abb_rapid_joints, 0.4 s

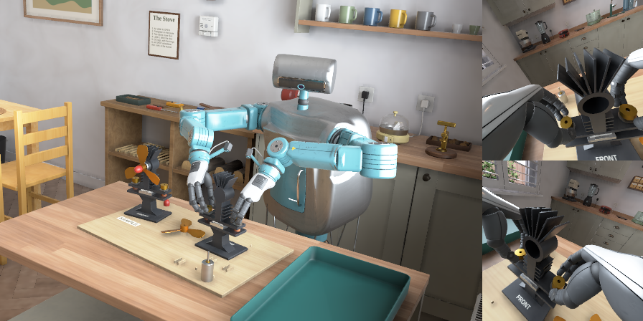R joints 101 9 -86 82 75 -52 55, 560 127 128, -21 36 -91, 87 49 -1, 27, tips 16 26 124, 21 68 125, 4 68 125. L joints 123 60 -110 132 54 -79 122, 523 236 131, 21 -27 -94, -79 -61 0, 27, tips 16 -26 124, 22 -69 126, 4 -68 125. Torso joints 198. Base. Camera 1312 1338 707, -55 -78 -29, -83 56 7
T_ROB_R: MoveAbsJ [100.7,9.4,-85.7,81.6,75.5,-51.9,54.7], vmax, fine, tool0;
T_ROB_R: g_MoveTo 27.2;
T_ROB_R: Set_thumb [15.8,25.9,123.9];
T_ROB_R: Set_index [21.2,68.2,125.1];
T_ROB_R: Set_middle [4.0,68.0,124.7];
T_ROB_L: MoveAbsJ [123.0,59.8,-109.5,132.1,53.8,-79.3,121.9], vmax, fine, tool0;
T_ROB_L: g_MoveTo 27.3;
T_ROB_L: Set_thumb [16.1,-26.2,124.0];
T_ROB_L: Set_index [21.8,-69.2,125.8];
T_ROB_L: Set_middle [4.1,-67.9,124.7];
Set_torso [198.3];
Set_base [0.0,0.0,0.0];

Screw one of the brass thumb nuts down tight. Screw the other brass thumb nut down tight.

T_ROB_R: MoveAbsJ [97.1,4.3,-78.1,64.6,97.3,-57.6,11.4], vmax, fine, tool0;
T_ROB_R: g_MoveTo 19.4;
T_ROB_R: Set_thumb [14.8,29.9,124.0];
T_ROB_R: Set_index [21.2,64.2,125.1];
T_ROB_R: Set_middle [4.0,64.1,124.7];
T_ROB_L: MoveAbsJ [120.5,49.1,-106.8,129.1,58.3,-96.9,145.0], vmax, fine, tool0;
T_ROB_L: g_MoveTo 18.7;
T_ROB_L: Set_thumb [15.5,-29.7,124.0];
T_ROB_L: Set_index [20.8,-62.5,125.8];
T_ROB_L: Set_middle [4.1,-64.0,125.7];
